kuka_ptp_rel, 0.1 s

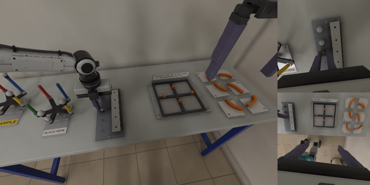R joints -24 130 51 111 131 -93 48, 360 -254 334, 0 0 -100, 0 -100 0, 128. L joints 99 29 -119 93 98 -65 66, 483 149 29, 0 0 -100, 10 -100 0, 21. Torso joints 389. Base. Camera 148 -5 516, 66 -4 -75, -6 -100 0

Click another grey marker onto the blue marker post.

L: PTP_REL {A1 0.64, A2 0.40, A3 0.35, A4 0.37, A5 0.40, A6 -0.67, A7 -0.17}
L: GRIP(0.0)
